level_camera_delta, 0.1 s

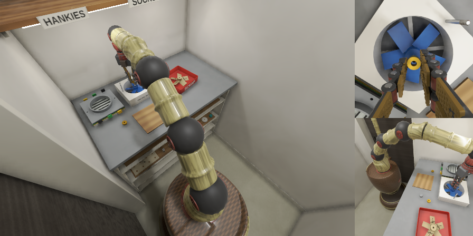R -281 610 756, 5 100 0, 99 -5 -11, 21. Base. Camera 1512, 0 80 60, 100 0 0

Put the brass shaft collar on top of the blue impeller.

R500503499500500500492 B500500500
